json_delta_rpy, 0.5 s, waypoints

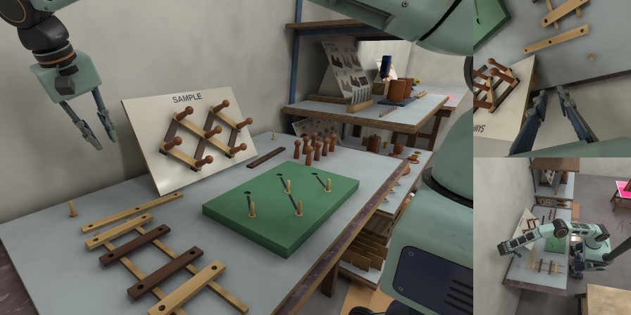R 694 183 892, 18 -36 -92, 14 93 -33, 26. Base. Camera 63 422 1073, 63 -69 -36, -74 -67 0

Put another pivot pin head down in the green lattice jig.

{"arm": {"position": {"x": 20.2, "y": -41.5, "z": -105.1}}, "base": {"forward": -0.3, "left": -0.1, "turn_left": 0.0}}
